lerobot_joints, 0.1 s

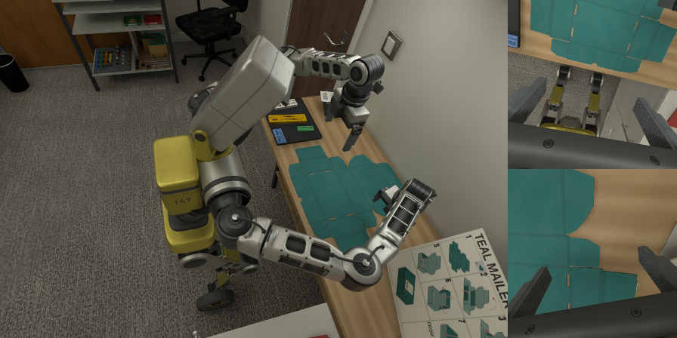R joints 92 38 -89 72 91 -79 21, 585 -219 107, 19 14 -97, 24 -97 -9, 110. L joints 117 2 -73 68 110 -115 74, 403 -26 347, 0 0 -100, 0 -100 0, 110. Torso joints 364. Base. Camera -23 -491 919, 21 55 -81, 96 -27 7
{"right_j1.pos": 91.9, "right_j2.pos": 38.3, "right_j3.pos": -88.7, "right_j4.pos": 72.1, "right_j5.pos": 91.1, "right_j6.pos": -79.3, "right_j7.pos": 20.6, "right_grip.pos": 100, "left_j1.pos": 116.9, "left_j2.pos": 2.5, "left_j3.pos": -73.4, "left_j4.pos": 67.7, "left_j5.pos": 110.4, "left_j6.pos": -115.1, "left_j7.pos": 73.9, "left_grip.pos": 100, "t1.pos": 363.6, "forward.pos": 0.0, "left.pos": 0.0, "turn_left.pos": 0.0}

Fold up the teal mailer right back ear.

{"right_j1.pos": 90.8, "right_j2.pos": 36.7, "right_j3.pos": -86.5, "right_j4.pos": 69.9, "right_j5.pos": 89.5, "right_j6.pos": -86.7, "right_j7.pos": 26.1, "right_grip.pos": 100, "left_j1.pos": 116.5, "left_j2.pos": 2.7, "left_j3.pos": -73.6, "left_j4.pos": 68.5, "left_j5.pos": 110.3, "left_j6.pos": -114.7, "left_j7.pos": 74.2, "left_grip.pos": 100, "t1.pos": 367.4, "forward.pos": 0.0, "left.pos": 0.0, "turn_left.pos": 0.0}
